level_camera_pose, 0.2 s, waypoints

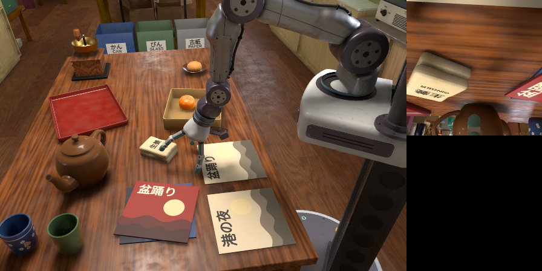R -63 593 714, -42 91 1, -32 -14 -94, 119, tips 0 -68 123, 59 34 123, -60 34 123. Camera 636, -1 60 80, 100 1 0
R484648429458591501468486406119t500500500i500500500m500500500

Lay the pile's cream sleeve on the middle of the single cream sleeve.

R484650429458591501470487406119
